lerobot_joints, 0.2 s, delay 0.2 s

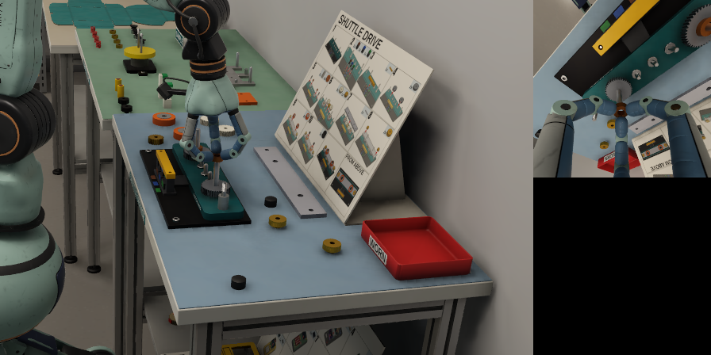R joints 26 -15 126 10 50 -51, 298 -128 89, 15 -2 -99, 93 34 13, 16, tips 0 -17 133, 13 7 132, -14 7 133. Torso joints 147. Base. Camera -41 -1401 639, 29 87 -40, 95 -29 8
{"j1.pos": 26.4, "j2.pos": -14.6, "j3.pos": 126.2, "j4.pos": 10.1, "j5.pos": 50.4, "j6.pos": -51.2, "grip.pos": 11, "thumb_x.pos": 0.0, "thumb_y.pos": -17.4, "thumb_z.pos": 132.8, "index_x.pos": 12.8, "index_y.pos": 7.1, "index_z.pos": 132.3, "middle_x.pos": -13.6, "middle_y.pos": 6.9, "middle_z.pos": 133.3, "t1.pos": 147.0, "forward.pos": 0.0, "left.pos": 0.0, "turn_left.pos": 0.0}

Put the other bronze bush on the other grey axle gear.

{"j1.pos": 26.3, "j2.pos": -14.1, "j3.pos": 127.1, "j4.pos": 9.8, "j5.pos": 49.1, "j6.pos": -51.2, "grip.pos": 0, "thumb_x.pos": 0.0, "thumb_y.pos": -12.1, "thumb_z.pos": 129.6, "index_x.pos": 6.1, "index_y.pos": 4.1, "index_z.pos": 128.2, "middle_x.pos": -6.2, "middle_y.pos": 0.6, "middle_z.pos": 127.3, "t1.pos": 147.0, "forward.pos": 0.0, "left.pos": 0.0, "turn_left.pos": 0.0}
